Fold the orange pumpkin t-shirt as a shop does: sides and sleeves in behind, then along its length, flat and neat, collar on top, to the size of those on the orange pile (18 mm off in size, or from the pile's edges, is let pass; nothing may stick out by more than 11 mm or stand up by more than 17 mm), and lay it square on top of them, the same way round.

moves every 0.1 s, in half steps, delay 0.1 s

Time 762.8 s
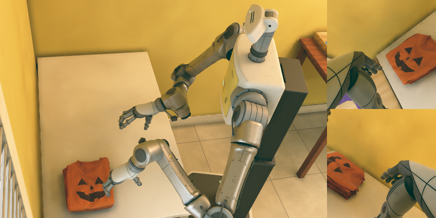C546 R511847543467594493408466479104t509490633i525612635m507613636r488613631e570843631 L504842464518598504596482521104t509510633i525388635m507387635r489387631e588813416

L506554544502500498500
L505554540
L505556538500500498500
L505558538
L502558536
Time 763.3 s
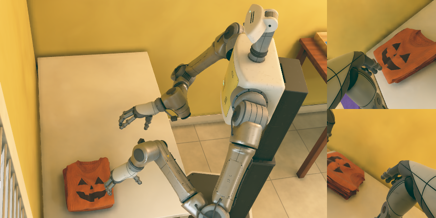C546 R511847543467594493408466479104t509490633i525612635m507613636r488613631e570843631 L505857475520598504596479521104t509510633i525388635m507387635r489387631e587823424

L503554530
L504548526
L503538520
L501526514
L502514508
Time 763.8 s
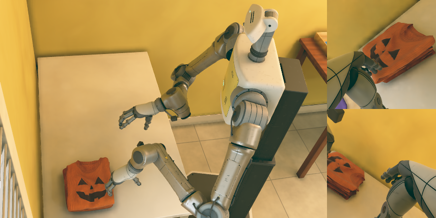C546 R511847543467594493408466479104t509490633i525612635m507613636r488613631e570843631 L505870481520598504596479521104t509510633i525388635m507387635r489387631e588830430

hold
hold
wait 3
L502502502
L500506502
L500510502
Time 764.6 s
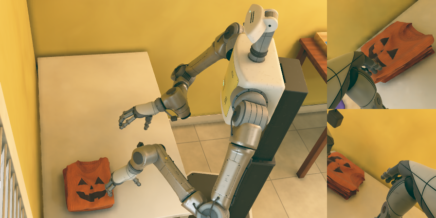C546 R511847543467594493408466479104t509490633i525612635m507613636r488613631e570843631 L505872482520598504596480521104t509510633i525388635m507387635r489387631e589831431

L502510502
L502510502
L502510502
L502510502
L502510502
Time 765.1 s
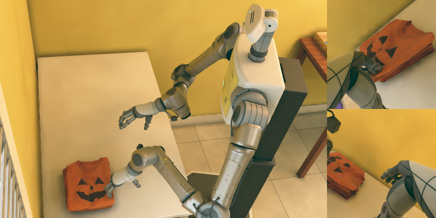C546 R511847543467594493408466479104t509490633i525612635m507613636r488613631e570843631 L505875482520598504596479521104t509510633i525388635m507387635r489387631e590832432

L502508502
L502508502
L502510502
L502510502502498500500
L503508503
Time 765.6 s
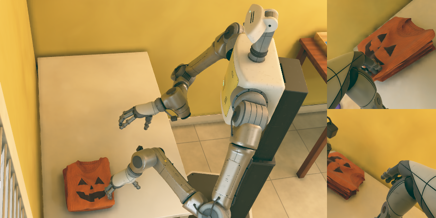C546 R511847543467594493408466479104t509490633i525612635m507613636r488613631e570843631 L505878482520598504596480521104t509510633i525388635m507387635r489387631e590832432

L500504502500500500500
L500500502
hold
hold
L502486502
